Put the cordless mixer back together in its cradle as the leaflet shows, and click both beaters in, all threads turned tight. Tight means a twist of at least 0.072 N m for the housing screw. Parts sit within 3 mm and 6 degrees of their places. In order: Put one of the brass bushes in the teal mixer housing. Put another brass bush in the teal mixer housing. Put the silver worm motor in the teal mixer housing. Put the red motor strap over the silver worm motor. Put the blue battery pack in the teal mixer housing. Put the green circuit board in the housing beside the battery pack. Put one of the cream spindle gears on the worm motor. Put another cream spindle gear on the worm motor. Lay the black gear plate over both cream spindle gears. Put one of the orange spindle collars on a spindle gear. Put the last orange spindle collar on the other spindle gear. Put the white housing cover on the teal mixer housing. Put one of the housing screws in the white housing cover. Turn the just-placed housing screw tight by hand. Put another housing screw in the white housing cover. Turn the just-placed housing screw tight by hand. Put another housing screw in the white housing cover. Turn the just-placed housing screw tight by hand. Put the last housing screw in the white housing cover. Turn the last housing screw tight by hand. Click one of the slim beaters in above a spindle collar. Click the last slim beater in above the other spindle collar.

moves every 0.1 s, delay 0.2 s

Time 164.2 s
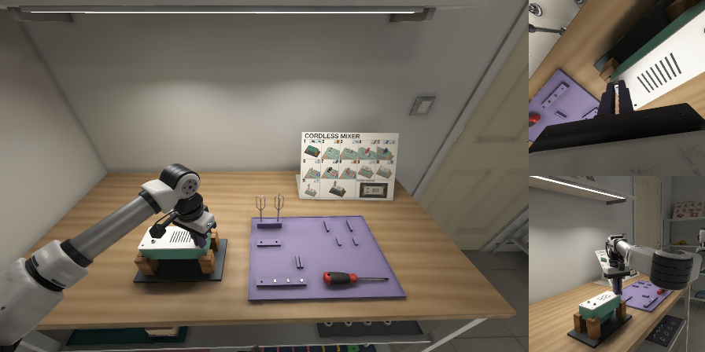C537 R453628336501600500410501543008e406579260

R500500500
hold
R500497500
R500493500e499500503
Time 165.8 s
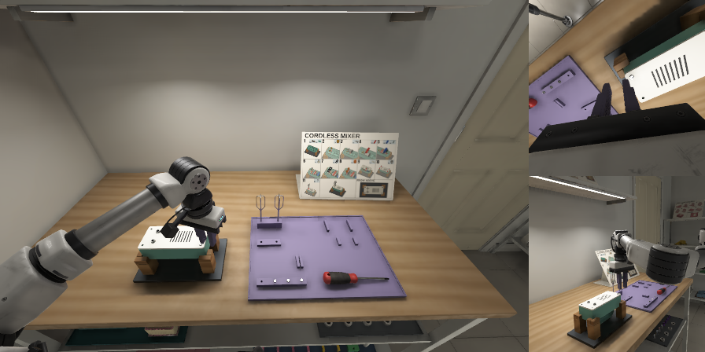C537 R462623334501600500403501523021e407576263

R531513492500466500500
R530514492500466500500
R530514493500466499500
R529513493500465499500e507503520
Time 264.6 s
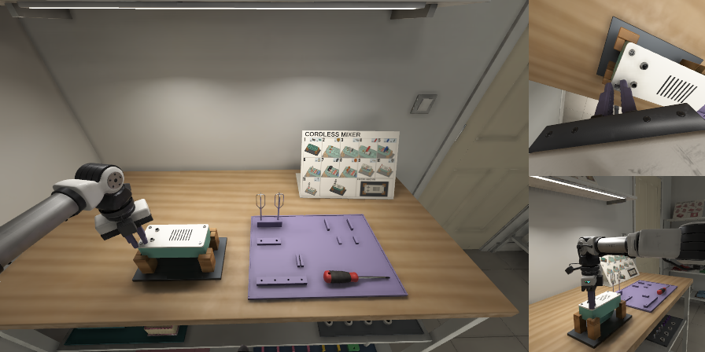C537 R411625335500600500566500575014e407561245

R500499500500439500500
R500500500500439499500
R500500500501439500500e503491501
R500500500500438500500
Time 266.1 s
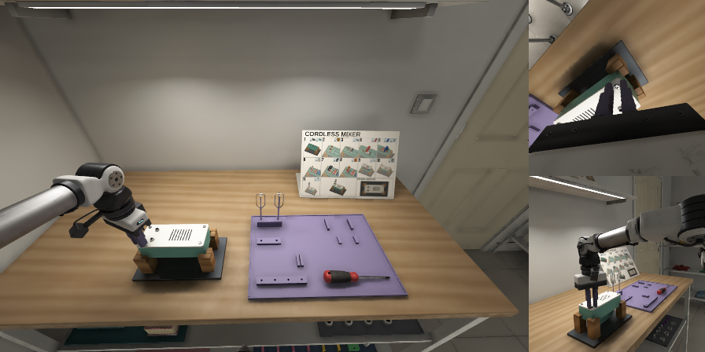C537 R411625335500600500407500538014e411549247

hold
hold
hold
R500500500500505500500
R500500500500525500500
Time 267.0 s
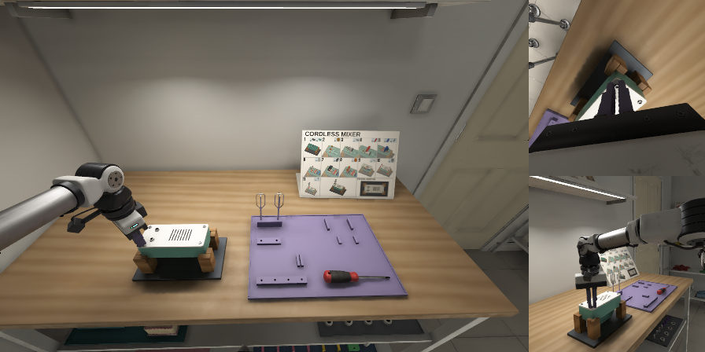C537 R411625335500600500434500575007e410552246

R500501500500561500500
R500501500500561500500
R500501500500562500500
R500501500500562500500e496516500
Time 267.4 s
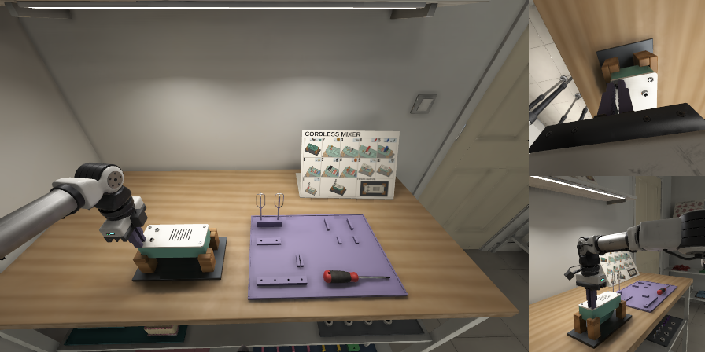C537 R411625335500600500517500598007e408558245

R500501500500561500500
R500501500500561500500
R500501500500561500500
R500501500500561500500
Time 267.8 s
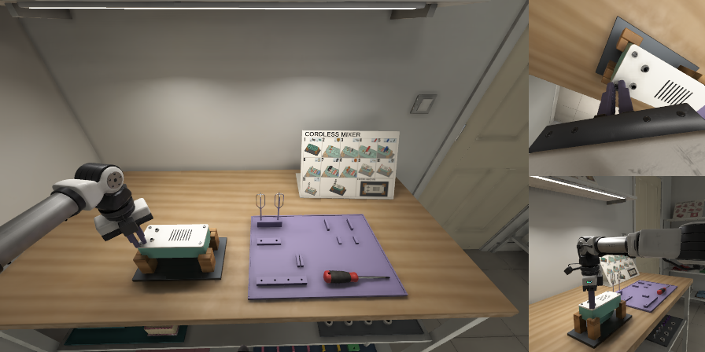C537 R411625335500600500588500548007e407564245

R500501500500562500500
R500501500500562500500
R500501500500561500500
R500501500500561500500
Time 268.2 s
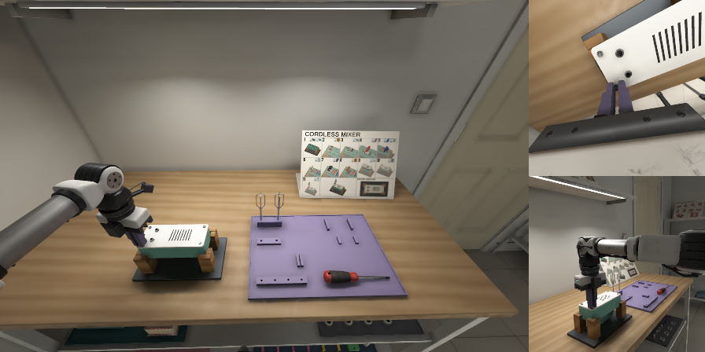C537 R411625335501600500596499472007e406566245

R500501500500561500500
R500501500500561500500
R500501500500562500500
R500501500500562500500
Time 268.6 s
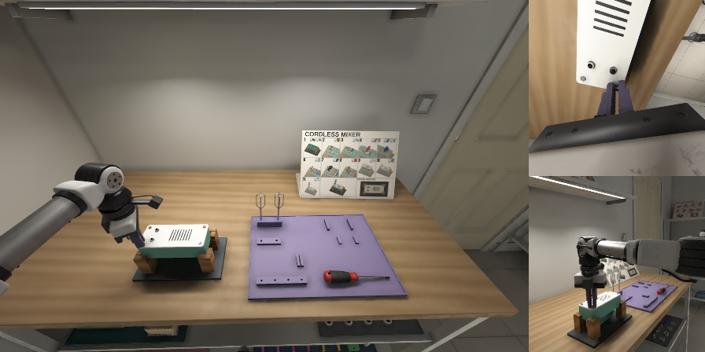C537 R411625335501600500538499407007e406570246

R500501501500561500500
R500501501500561500500
R500501501501562500500
R500501501501562500500e499510499
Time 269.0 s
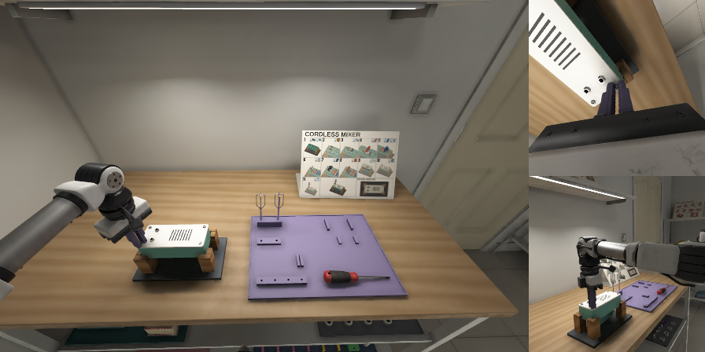C537 R411625335501600499442500419007e405573246

R500501501500557500500
R500501501500536500500
R500501500500514500500
hold
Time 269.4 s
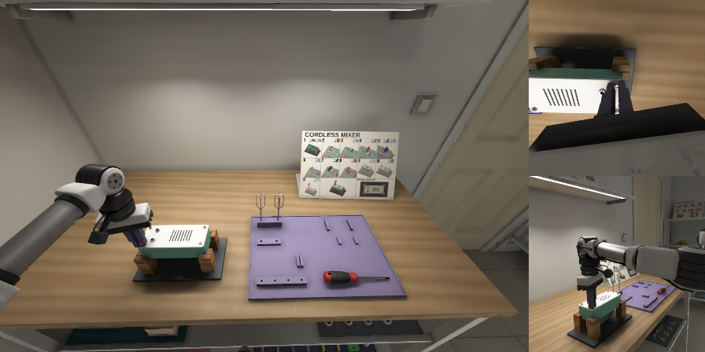C537 R411626335501600499401500489007e405576246

hold
R500501500500499500510
R500501500500499500506
hold
hold
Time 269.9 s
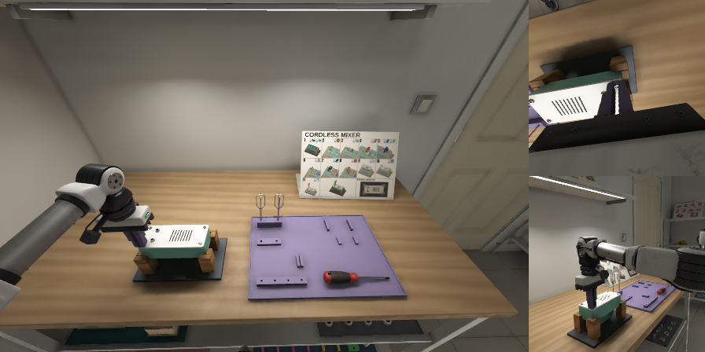C537 R411626335501600499400500494007e405576246

hold
hold
R500499500500496500500
R500499500500475500500
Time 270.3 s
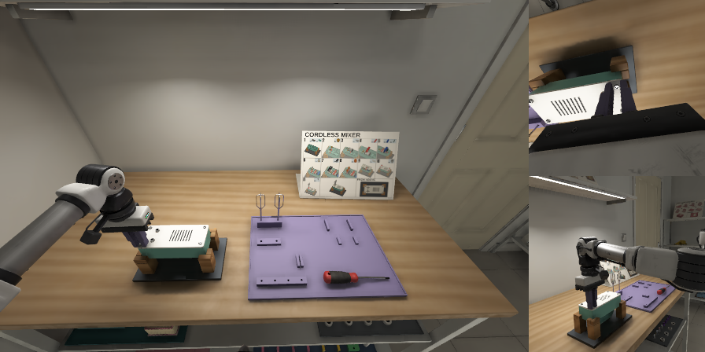C537 R411626335501600499400501494013e405576246

R500500500500453500500
R500500500500441500500
R500500500500439500500
R500500500500439500500
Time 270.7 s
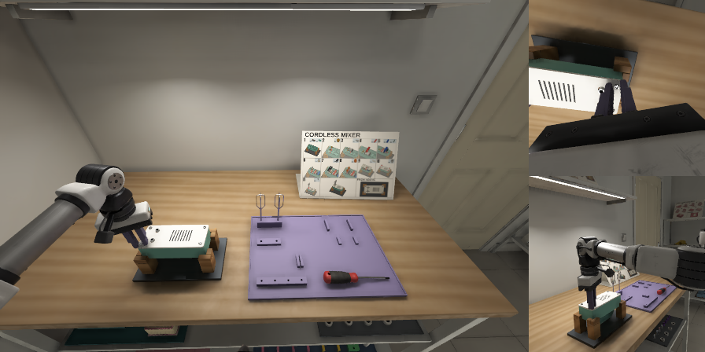C537 R411626335501600500413500451013e405575246

R500500500500439500500
R500500500500438500500
R500500500500438500500
R500500500500439500500
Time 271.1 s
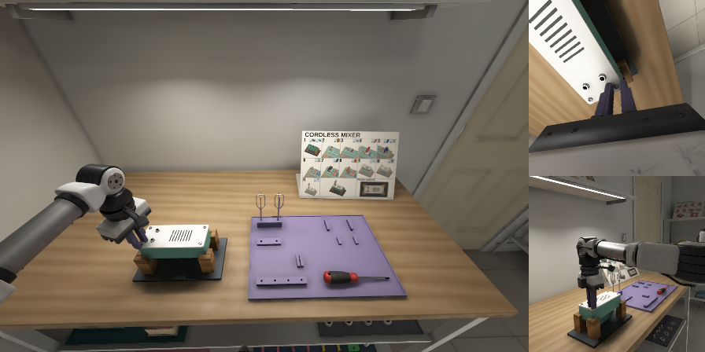C537 R411626335500600500484500401013e405572246

R500500500500439500500
R500500500500438500500
R500500500500438500500
R500499500500439500500e501496499
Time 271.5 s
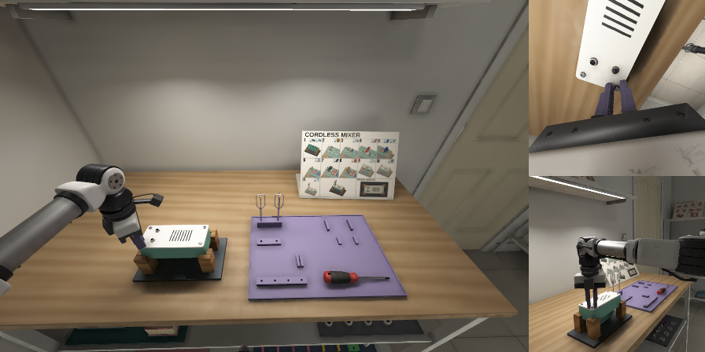C537 R411626335500600499568499426013e406569246

R500499500500439500500
R500500500500439500500
R500500500500439500500
R500500500500438500500
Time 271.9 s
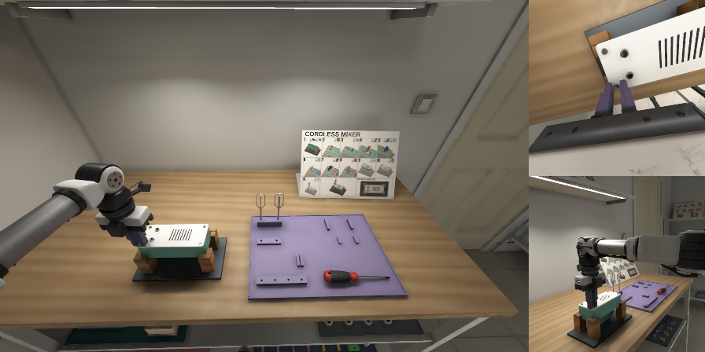C537 R411625335501600499598499518013e407565246

R500500500500438500500
R500500500500439500500
R500500500500439500500
R500500500500439500500
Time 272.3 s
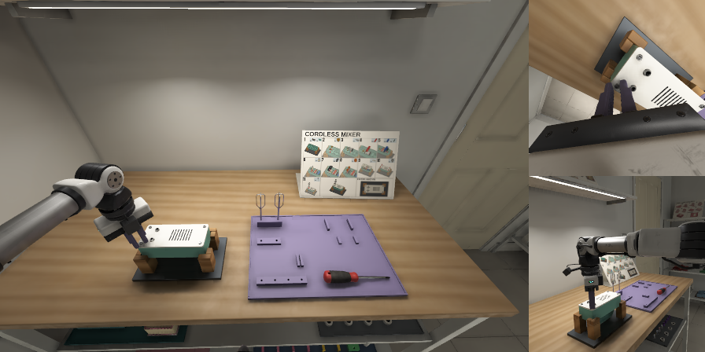C537 R411625335501600500557500582013e407561246

R500500500500439500500
R500500500500439500500e503490501
R500500500500438500500
R500500500500438500500
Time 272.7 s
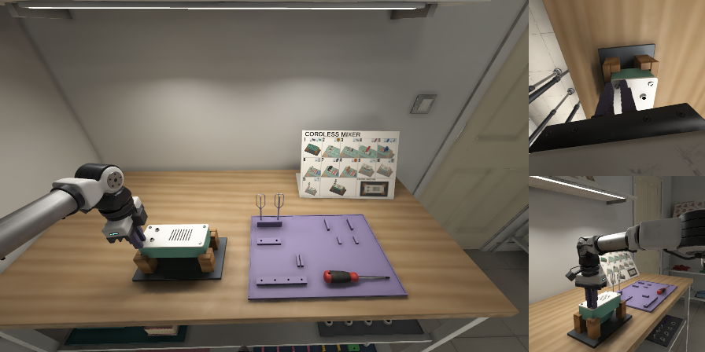C537 R411625335501600500461500592013e409555246

R500499500500443500500
R500500500500464500500
R500500500500486500500
hold
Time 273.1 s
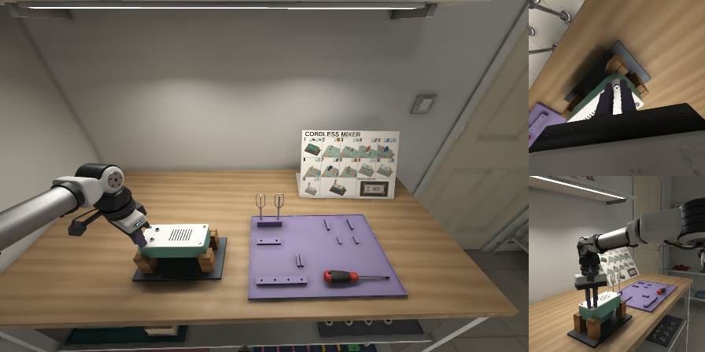C537 R411625335500600500408500540013e411549247

hold
R500500500500500500487
hold
hold
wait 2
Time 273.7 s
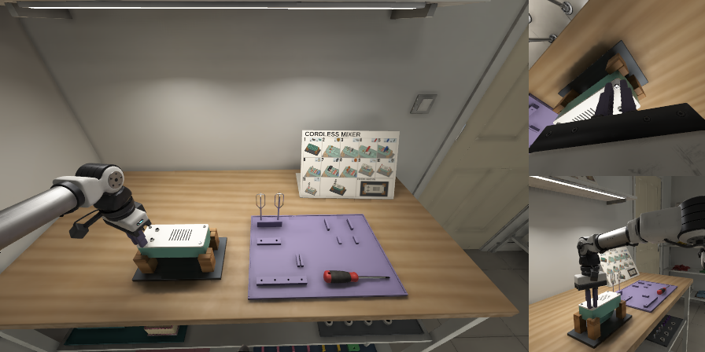C537 R411625335500600500407500538013e411549247

hold
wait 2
R500500500500505500500
R500500500500525500500
R500500500500547500500
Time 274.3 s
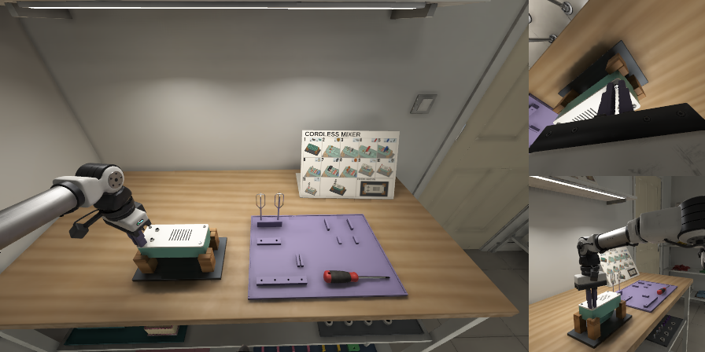C537 R411625335500600500408500538008e411549247

R500500500500559500500
R500500500500561500500
R500500500500561500500
R500500500500561500500e495518498
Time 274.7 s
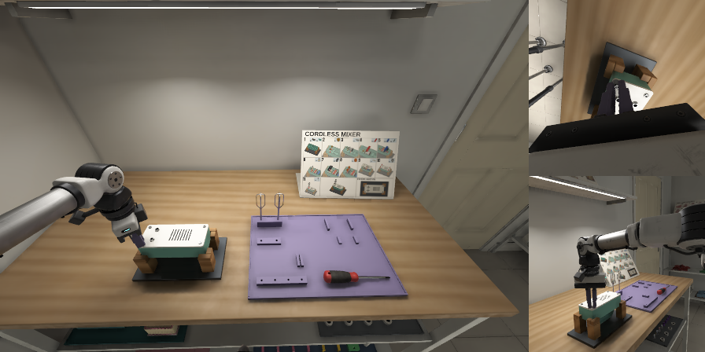C537 R411625335500600500452500588008e409553246

R500500500500562500500
R500500501500562500500
R500500501500561500500
R500500500501561500500
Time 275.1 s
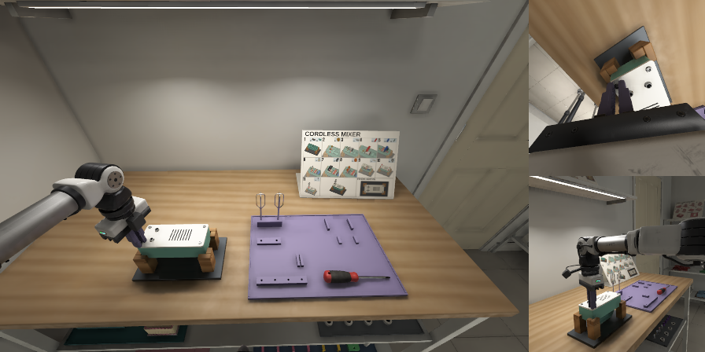C537 R411625335500600499549500587008e407561246

R500500500500561500500
R500500500500562500500
R500500500500562500500
R500500500500561500500
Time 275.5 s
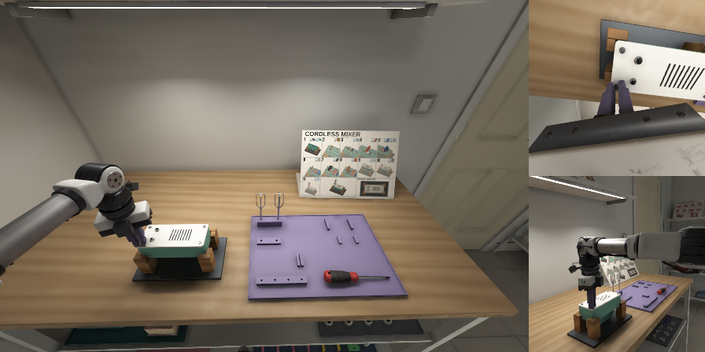C537 R411625335500600500596500527008e407564245

R500500500500561500500
R500500500500561500500
R500500500500561500500
R500500500500562500500
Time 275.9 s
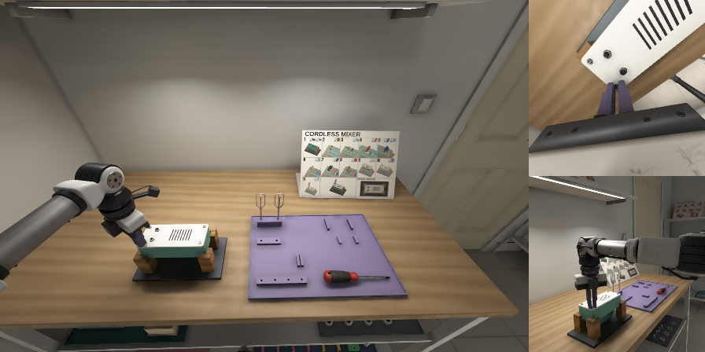C537 R411625335500600500574500433008e406568245

R500500500500562500500
R500500500500561500500
R500500500500561500500
R500500500500562500500
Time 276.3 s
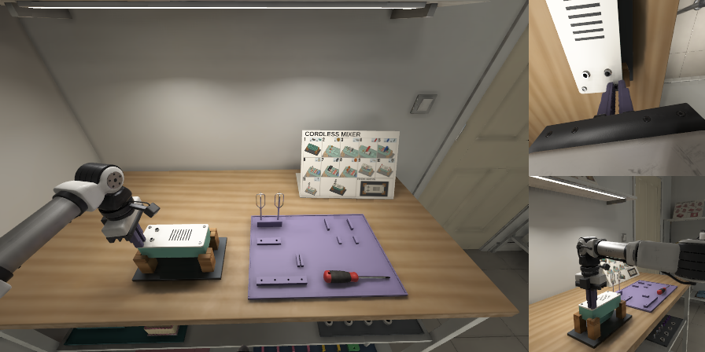C537 R411625335501600500505500400008e406570246

R500500500500562500500
R500500501500561500500
R500500501500561500500
R500500500500557500500
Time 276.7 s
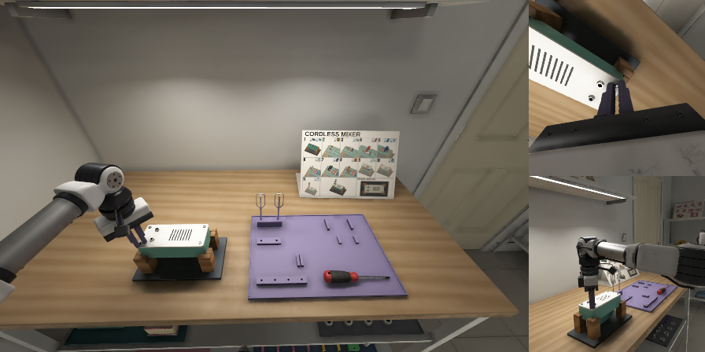C537 R411625335501600500425500434008e405573246

R500500500501537500500
hold
R500500500500502500500
hold
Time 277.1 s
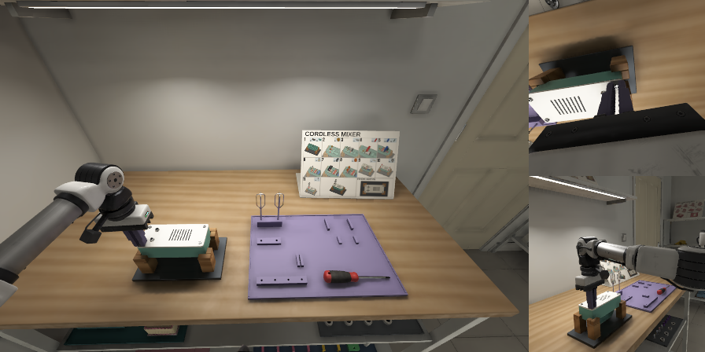C537 R411625335501600500400501494008e405574246

R500500500500500500510
R500500500500500500506
hold
hold
R500501500500496500500
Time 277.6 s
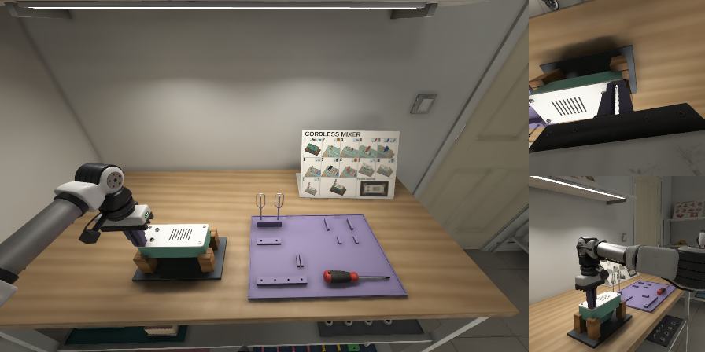C537 R411625335501600500400501494009e405574246

R500501500500476500500e500501501
R500500500500454500500
R500500500500443500500
R500500500500441500500
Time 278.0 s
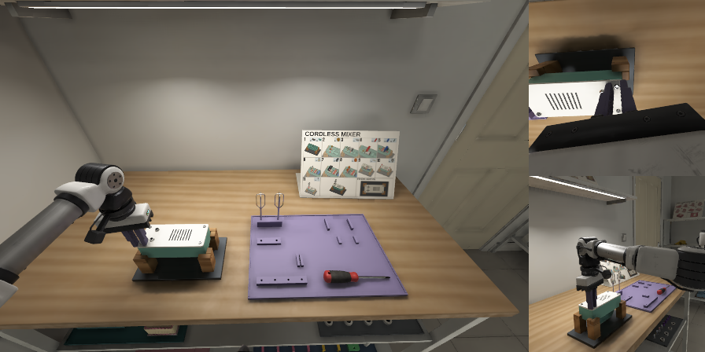C537 R411625335501600500404500471014e405574246

R500500500500441500500
R500499500500440500500
R500500500500440500500e500498500
R500500500500441500500
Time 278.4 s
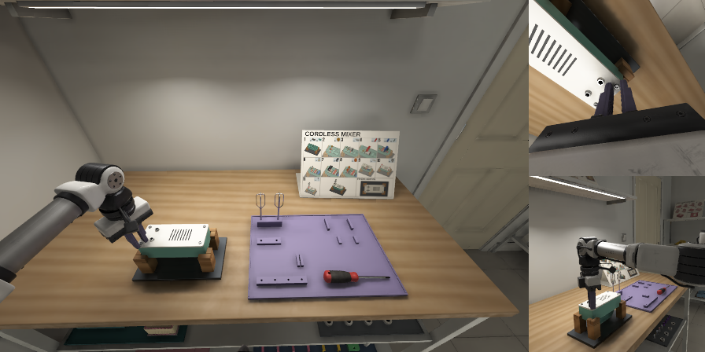C537 R411625335500600500459500409014e405572246

R500500500500441499500
R500500500500441500500
R500500500500441500500
R500500500500441500500
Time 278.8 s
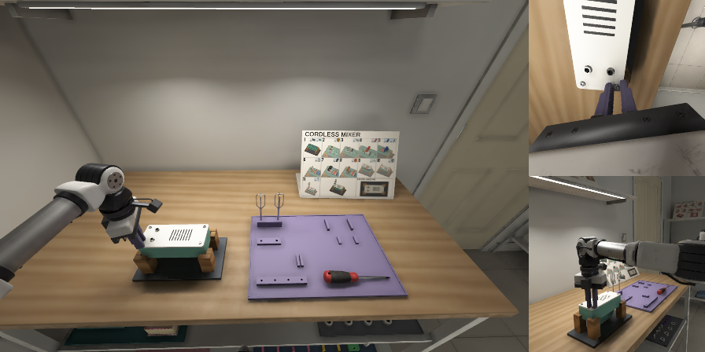C537 R411626335501600499553499415014e406570246

R500500500500440500500
R500500500500440500500
R500500500500441500500
R500500500500441500500
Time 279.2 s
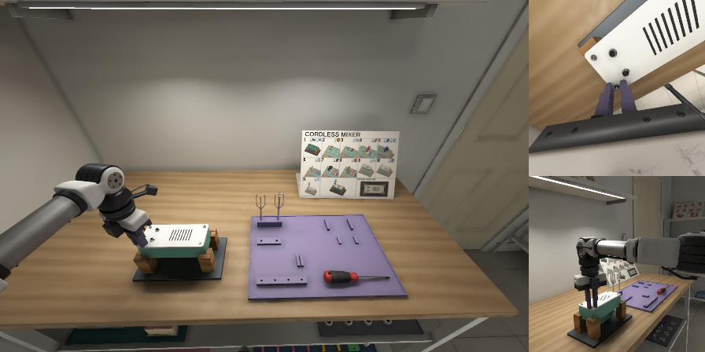C537 R411626335501600499597499475014e406568246

R500500500500441500500
R500499500500441500500
R500500500500440500500
R500500500500440500500e502492500
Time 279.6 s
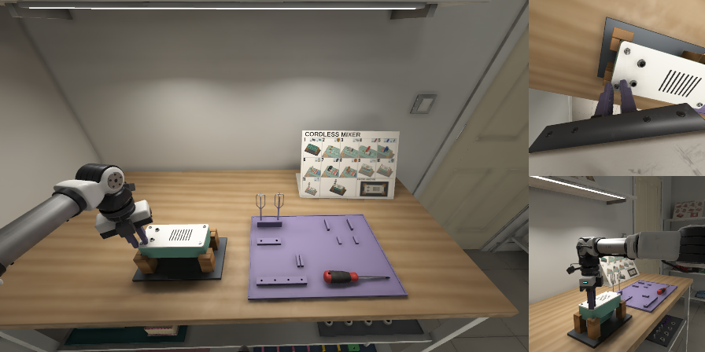C537 R411626335501600500575500566014e407562246

R500500500500441500500
R500500500500441500500
R500500500500441500500
R500500500500441500500
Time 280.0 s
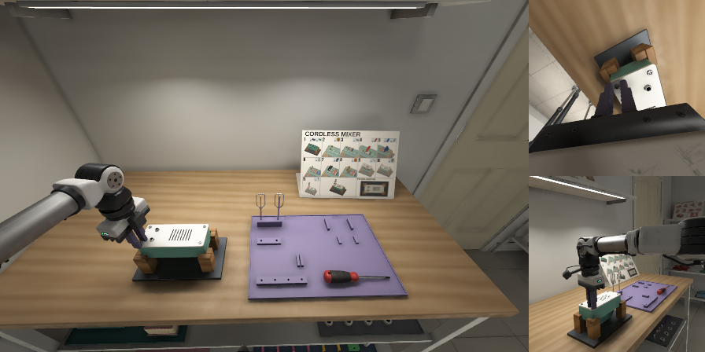C537 R411625335501600500509500600014e408559246

R500499500500441500500
R500500500500444500500e503490501
R500500500500464500500
hold
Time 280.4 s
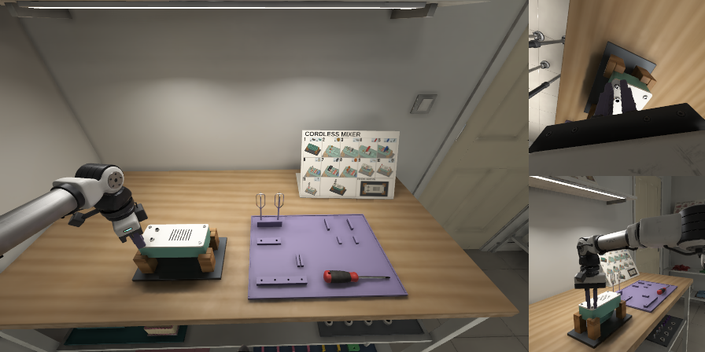C537 R411626335500600500423500564014e410553246

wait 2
R500500500500500500486
hold
R501500500
hold
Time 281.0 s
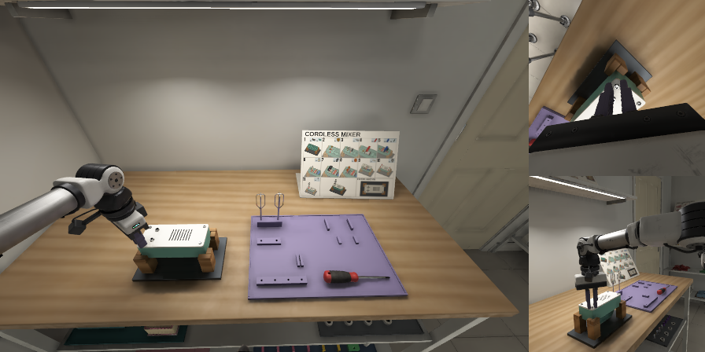C537 R411626335500600500416500555014e410552246

hold
hold
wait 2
R500500500500513500500
R500500500500536500500
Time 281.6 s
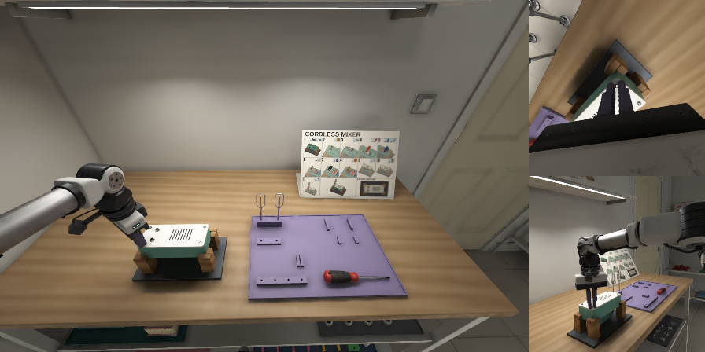C537 R411626335500600500416500555008e410552246

R500500500500553500500
R500500500500559500500
R500500500500559500500
R500500500500559500500
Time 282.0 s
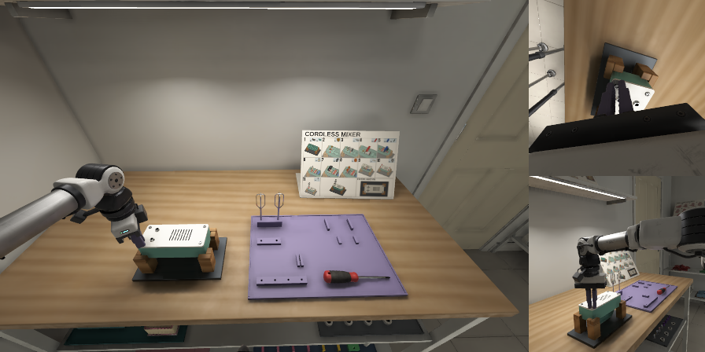C537 R411626335500600500458500591008e409555246

R500500500500559500500
R500500500500560500500
R500500500500560500500
R500500500500559500500
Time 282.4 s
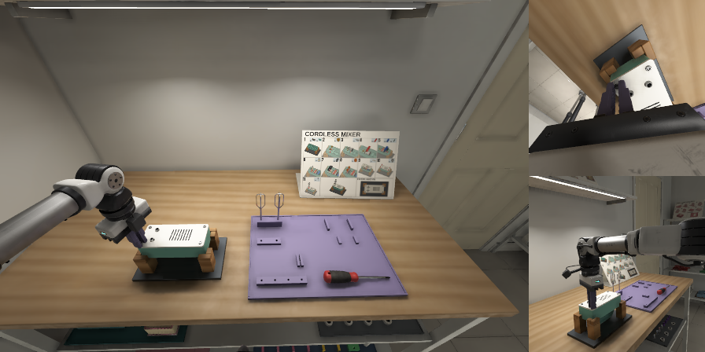C537 R411626335501600500552500586008e407561245

R500500500500559500500
R500500500500559500500
R500500500500560500500
R500500500500560500500
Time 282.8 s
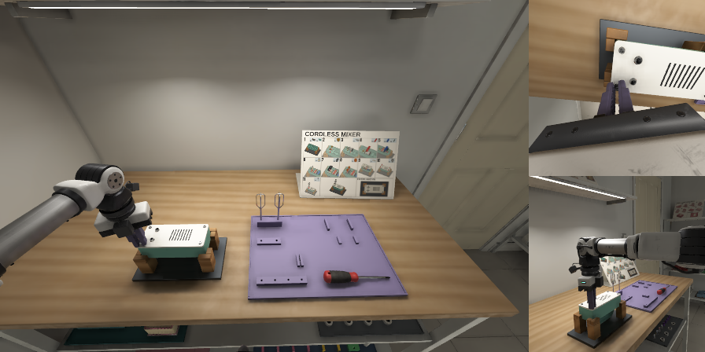C537 R411626335501600500596499527008e407564245

R500500500500559500500e498512499
R500500500500559500500
R500500501501560500500
R500500500501560500500
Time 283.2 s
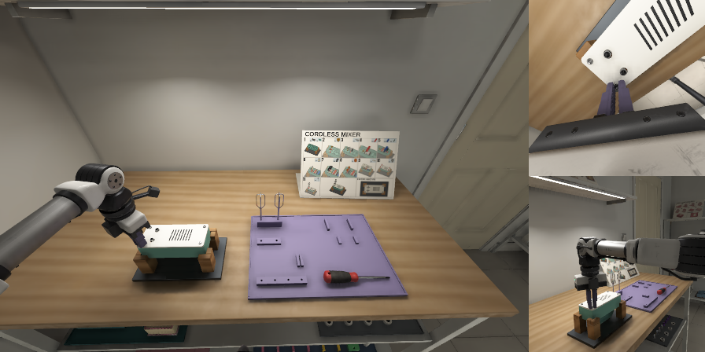C537 R411626335501600499576499435008e406569246

R500500500500559500500
R500500500500559501500
R500500500500559501500
R500500500500560500500
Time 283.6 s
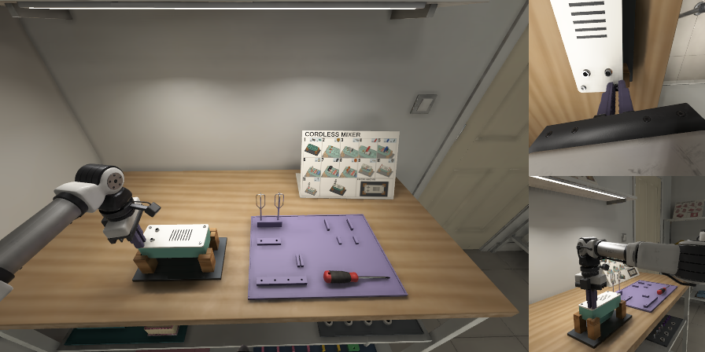C537 R411626335501600500510500401008e406571245

R500500500500560500500
R500500500500560500500
R500500500500559500500
R500500500500559500500
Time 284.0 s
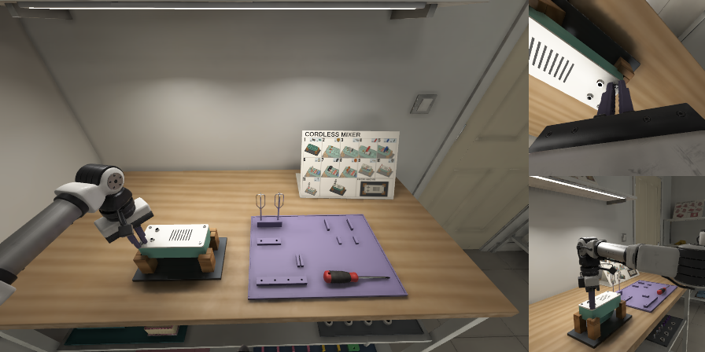C537 R411626335500600500430500428008e405573246

R500500500500547500500
R500500500500524501500
R500500500500507501500
R500500500500501500500
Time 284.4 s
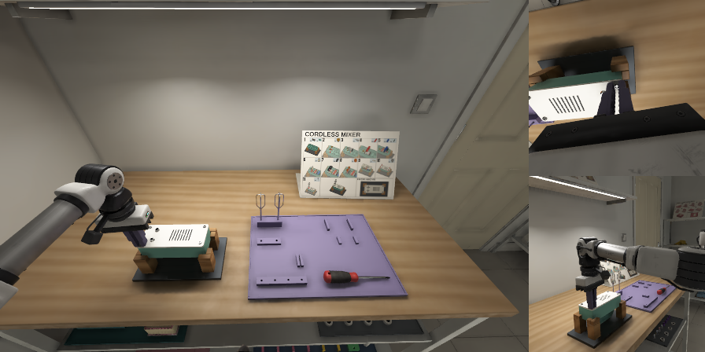C537 R411626335501600500400501493008e405575246

hold
hold
R500500500500500500510
R500500500500500500506
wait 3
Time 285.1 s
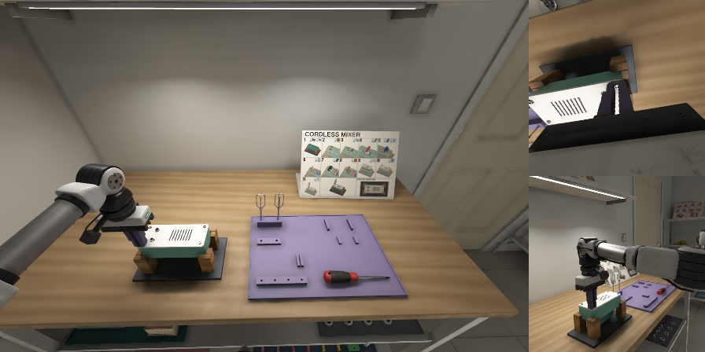C537 R411626335500600500400500495008e405575246

hold
R500497500
R500493500
R500490500
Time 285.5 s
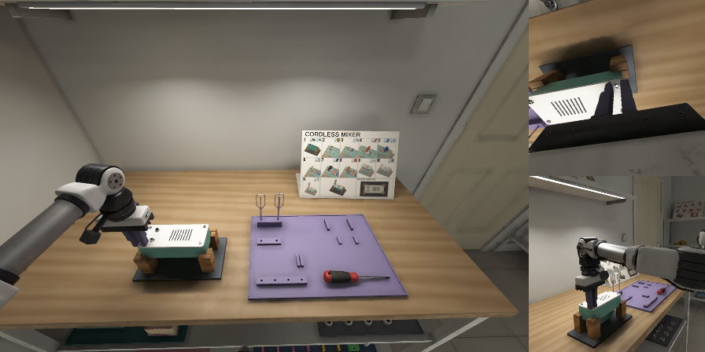C537 R411626335500600500400500495014e405575246

R500489500
R500491500
hold
hold
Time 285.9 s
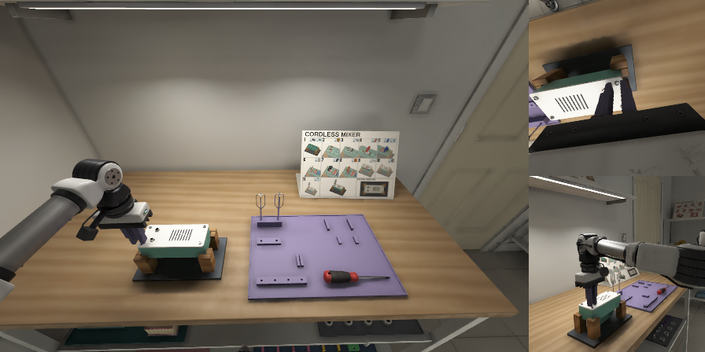C537 R411622335500600500400500495014e405573246

hold
R509493505500497500531
R521486510500492500500
R538484518500484500500
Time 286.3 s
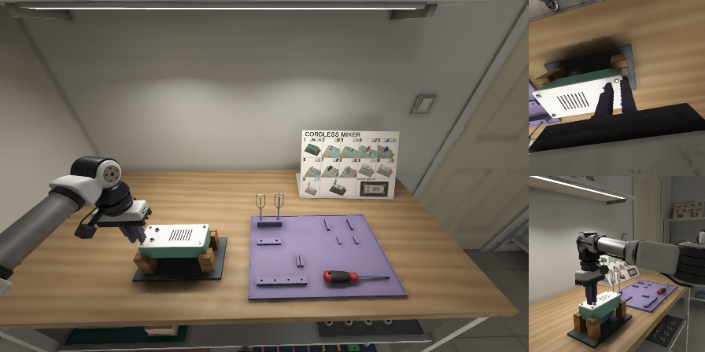C537 R411621335500600500400500494014e406572247

R551487525500477500500
R559489529500471500500
R561491530500466500500
R562492530500464499500
